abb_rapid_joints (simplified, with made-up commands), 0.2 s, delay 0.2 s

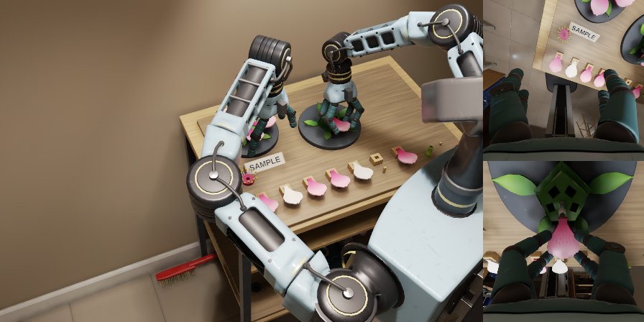R joints -66 145 29 75 -41 70 -59, 487 -309 80, -29 11 -95, -35 -94 0, 30, tips 19 -24 130, 19 23 131, -19 24 130, -19 -25 131. L joints 97 8 -82 74 -85 101 -23, 488 -20 255, 0 0 -100, 0 -100 0, 112, tips 19 66 131, 19 -66 131, -19 -66 131, -19 66 131. Torso joints 732. Base. Camera -89 569 1132, 48 -43 -76, -67 -74 -1
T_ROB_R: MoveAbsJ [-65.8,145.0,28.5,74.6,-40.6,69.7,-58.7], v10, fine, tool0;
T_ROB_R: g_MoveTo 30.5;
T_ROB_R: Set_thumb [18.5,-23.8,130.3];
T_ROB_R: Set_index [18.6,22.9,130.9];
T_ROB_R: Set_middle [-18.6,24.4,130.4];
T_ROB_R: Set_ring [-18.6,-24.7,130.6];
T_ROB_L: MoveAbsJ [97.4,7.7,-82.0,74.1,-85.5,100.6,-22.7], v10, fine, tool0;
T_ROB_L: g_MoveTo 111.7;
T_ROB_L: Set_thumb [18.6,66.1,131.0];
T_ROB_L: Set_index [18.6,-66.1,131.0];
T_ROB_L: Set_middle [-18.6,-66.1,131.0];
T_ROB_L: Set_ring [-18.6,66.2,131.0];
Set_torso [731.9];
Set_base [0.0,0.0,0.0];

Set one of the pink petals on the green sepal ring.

T_ROB_R: MoveAbsJ [-66.0,145.9,27.1,74.5,-39.2,68.5,-59.5], v30, fine, tool0;
T_ROB_R: g_MoveTo 15.4;
T_ROB_R: Set_thumb [18.1,-19.2,129.1];
T_ROB_R: Set_index [18.6,13.8,128.7];
T_ROB_R: Set_middle [-18.6,17.8,128.7];
T_ROB_R: Set_ring [-18.6,-17.1,128.7];
Set_base [0.0,0.1,0.0];
